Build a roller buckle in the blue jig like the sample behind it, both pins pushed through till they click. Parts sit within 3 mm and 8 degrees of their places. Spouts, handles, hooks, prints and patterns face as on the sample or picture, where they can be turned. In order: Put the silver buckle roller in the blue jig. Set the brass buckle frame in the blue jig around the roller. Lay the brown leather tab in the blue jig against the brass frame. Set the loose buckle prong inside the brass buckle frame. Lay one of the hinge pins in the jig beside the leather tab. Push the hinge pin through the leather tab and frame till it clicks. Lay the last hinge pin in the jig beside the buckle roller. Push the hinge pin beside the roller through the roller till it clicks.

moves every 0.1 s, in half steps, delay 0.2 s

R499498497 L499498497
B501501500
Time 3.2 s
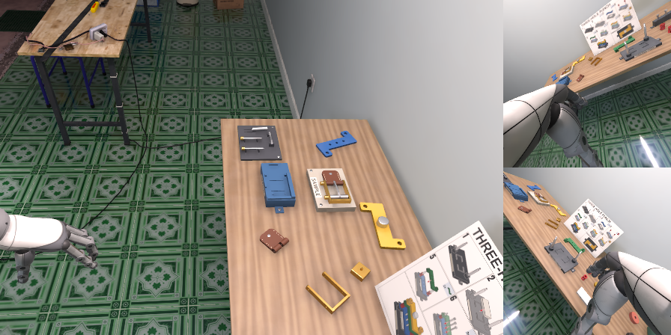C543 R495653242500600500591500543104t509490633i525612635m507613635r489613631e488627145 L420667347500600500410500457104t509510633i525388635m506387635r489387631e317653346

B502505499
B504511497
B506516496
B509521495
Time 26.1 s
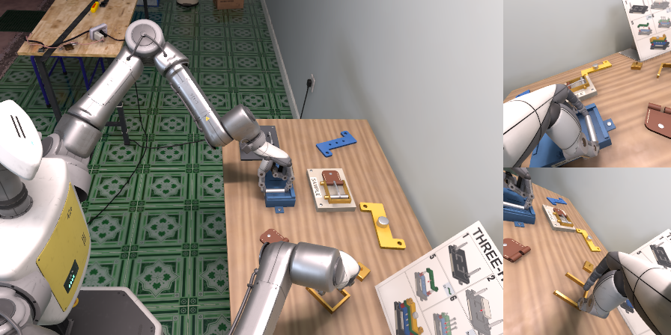C543 R559693362500600500576500565007t516534634i517567635m507547580r489543571e489659274 L533702444505595469401500485034t513485634i517418636m507452568r489454560e434624502

R498534499 L497448496i500499500
R496518498 L496436498t500502500i500496500m500501504r500502504
R497506496 L497432501t500501500i500496500m500500506r500503507
R499500497 L498446504t500499500m500500506r500503507
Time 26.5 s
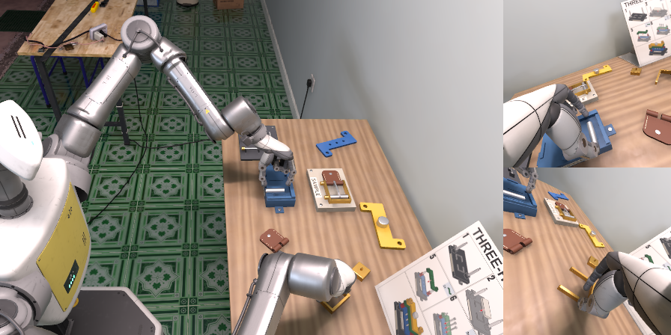C543 R559702362500600500576500566007t516534634i517567635m507547580r489543571e489664273 L533693444505595469401500485036t512487634i516416636m507452568r489454560e432621501

L497470510t500499500m500500507r500501506
L497490512r500500504
Lm500501504
Lm500500502r500500502
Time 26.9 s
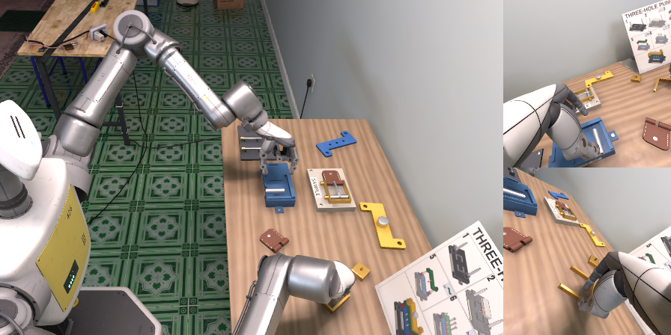C543 R559703361500600500576500566007t516534634i517567635m507547580r489543571e489664273 L533684445505595469401500485037t513486634i516413636m507453577r489457569e429618500

hold
hold
L499496502
L500492509501498498500
L500484524504498497500
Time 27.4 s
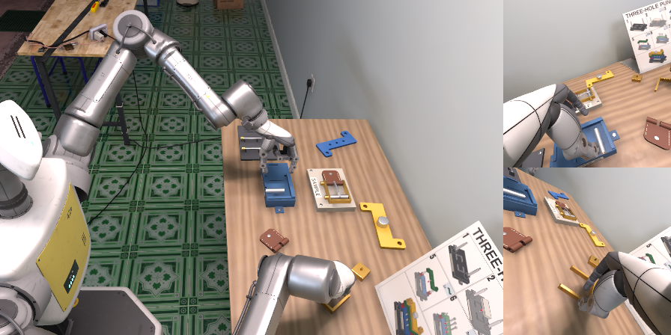C543 R559703361500600500576500565007t516534634i517567635m507547580r489543571e489664273 L533684446505595469401500485037t513486634i516413636m507453580r489457572e428618501

L498474541507496495500
L497464558510496494500
L495454575512494493500e468494511
L493448590515492492500e461492512
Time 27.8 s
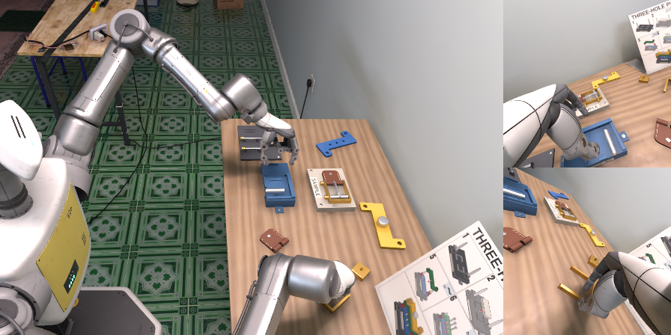C543 R559703361500600500576500565007t516534634i517567635m507547580r489543571e489664273 L533681451507596472401503483037t513486634i516413636m507453580r489457572e426618503

L487444602516492490500e456500519
L481444615515492492500e451506523
L473446622515492492500e449512524
L465450625516492494500e447520528
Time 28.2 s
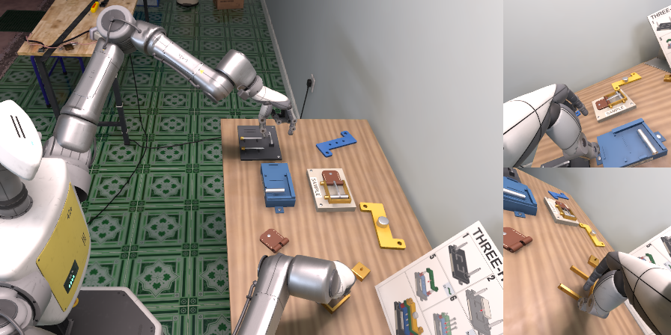C543 R559703361500600500576500565007t516534634i517567635m507547580r489543571e489664273 L532669474516597483403512479037t513486634i516413636m507453580r489457572e416618507

L457458626514494498500e450528531
L455470622512496499500e454534531
L451486616509498500500e460544532
L454502605507502503500e470550530
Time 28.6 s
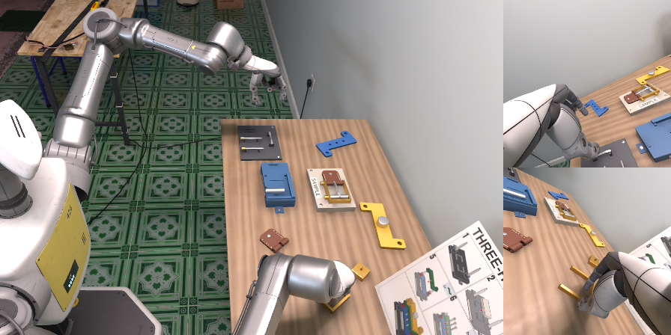C543 R559703361500600500576500566007t516534634i517567635m507547580r489543571e489664273 L524660502520598493405518476037t513486634i516413636m507453580r489457572e403623514

L459516589505506507500e480554528
L466530575505510509500
L476540555503516508500e505554522
L487548536502520510500e516554519
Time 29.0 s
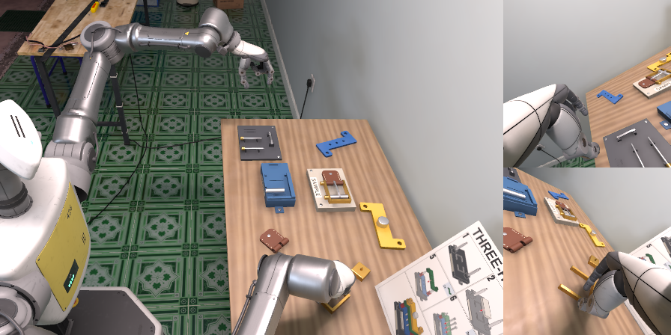C543 R559703361500600500576500566007t516534634i517567635m507547580r489543571e489664273 L516662523518598496404516479037t513486634i516413636m507453580r489457572e396637522

L499550515502526510500
L508550497502530510500e538558514
L517548484503532508500e552558512
L525544472503534508500e559554506
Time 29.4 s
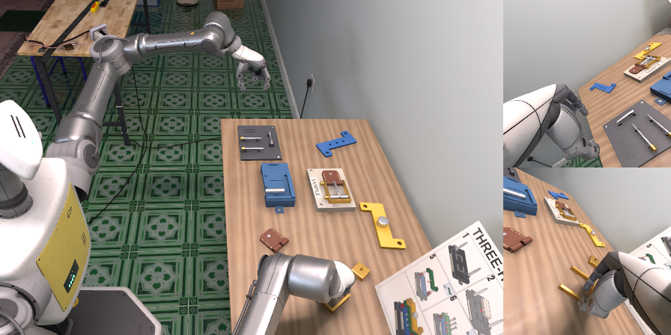C543 R559703361500600500576500565007t516534634i517567635m507547580r489543571e489664273 L514673531510599495401510496037t513486634i516413636m507453580r489457572e399649527

L529536463504534506500e564548502
L531528457505532504500e563538497
L531520455505532504500e563526493
L529514454505530503500e558518490
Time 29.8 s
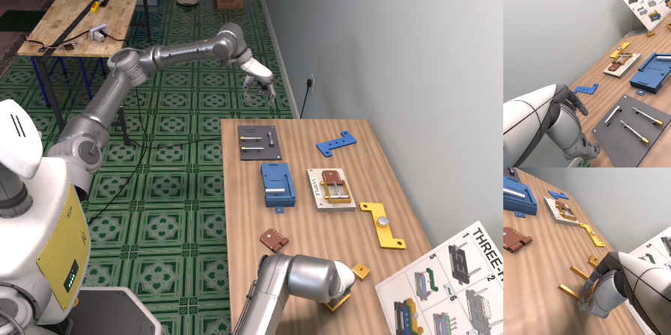C543 R559703361500600500576500565007t516534634i517567635m507547580r489543571e489664273 L520682525504600495402504522037t513486634i516413636m507453580r489457572e410660528

L527508457504526502500e552514489
L522504464504522502500e547510489
L516502472504518502500e538506489
L509502477503512499500e528506493
